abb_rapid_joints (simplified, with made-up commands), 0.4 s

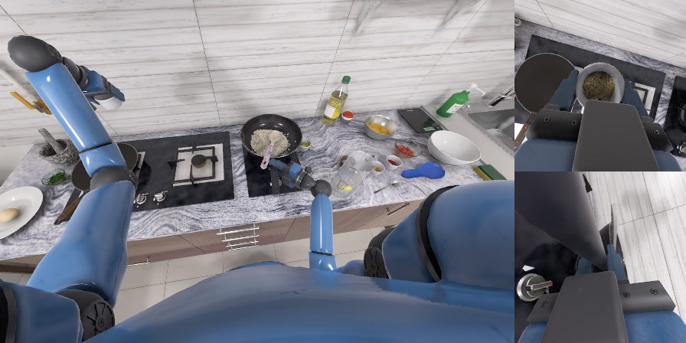R joints 17 -10 115 72 -62 -149, 522 -152 115, 74 66 -14, 21 -3 98, 24. L joints 19 60 83 9 -107 -10, 734 406 358, 58 4 -81, 7 -100 0, 69. Torso joints 707. Base. Head -10 56. Camera 101 -12 713, 55 -10 -83, -17 -98 0
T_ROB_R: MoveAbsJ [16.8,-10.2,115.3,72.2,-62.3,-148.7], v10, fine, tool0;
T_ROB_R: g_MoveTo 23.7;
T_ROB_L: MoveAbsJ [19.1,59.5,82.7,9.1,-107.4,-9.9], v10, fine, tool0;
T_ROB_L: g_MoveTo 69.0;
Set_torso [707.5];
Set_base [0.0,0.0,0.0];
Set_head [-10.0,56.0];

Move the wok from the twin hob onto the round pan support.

T_ROB_R: MoveAbsJ [16.8,-10.0,115.4,71.2,-63.0,-146.4], v10, fine, tool0;
T_ROB_R: g_MoveTo 34.7;
T_ROB_L: MoveAbsJ [19.0,59.6,82.8,9.1,-107.5,-9.9], v10, fine, tool0;
T_ROB_L: g_MoveTo 59.0;
Set_base [0.0,-0.1,0.0];
Set_head [-9.8,56.0];
